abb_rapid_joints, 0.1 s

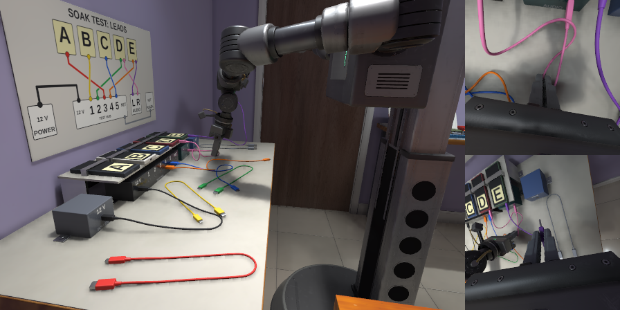R joints 110 63 -109 120 -57 -3 -29, 526 -326 224, 39 29 -87, 0 -95 -31, 8. L joints 84 -16 -111 65 -66 -12 -16, 540 -100 31, 26 -4 -97, -15 -99 0, 3. Torso joints 732. Base. Camera 314 873 321, 15 -95 -29, -99 -16 2
T_ROB_R: MoveAbsJ [109.7,62.7,-109.3,120.0,-56.9,-3.4,-29.0], vmax, fine, tool0;
T_ROB_R: g_MoveTo 7.7;
T_ROB_L: MoveAbsJ [83.7,-16.2,-110.6,65.3,-66.3,-12.3,-15.8], vmax, fine, tool0;
T_ROB_L: g_MoveTo 3.0;
Set_torso [731.8];
Set_base [0.0,0.0,0.0];

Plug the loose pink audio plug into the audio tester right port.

T_ROB_R: MoveAbsJ [109.8,62.7,-109.3,120.0,-56.9,-3.4,-29.0], vmax, fine, tool0;
T_ROB_R: g_MoveTo 0.0;
T_ROB_L: MoveAbsJ [83.7,-16.3,-110.6,65.3,-66.3,-12.2,-15.9], vmax, fine, tool0;
T_ROB_L: g_MoveTo 5.2;
Set_base [0.2,0.0,0.0];
